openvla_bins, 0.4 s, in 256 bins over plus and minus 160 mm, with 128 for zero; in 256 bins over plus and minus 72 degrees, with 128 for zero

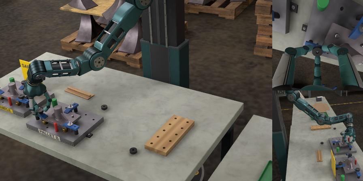R -437 88 1833, 8 85 52, 72 31 -62, 33, tips 0 -25 152, 20 12 152, -23 13 153. Base. Camera 1080, -8 -85 -52

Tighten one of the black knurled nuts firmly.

128 128 128 122 61 87 61 128 127 128 130 129 128 128 128 128 128 128 128
